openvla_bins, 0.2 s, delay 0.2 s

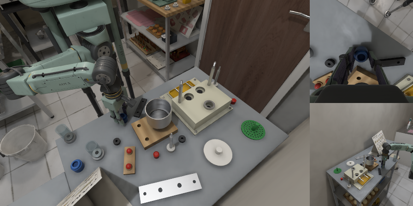R -137 55 703, 6 62 78, 44 -72 54, 38. Base. Camera 609, -6 -62 -78

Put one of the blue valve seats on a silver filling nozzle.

148 106 125 128 122 120 62 128 128 128
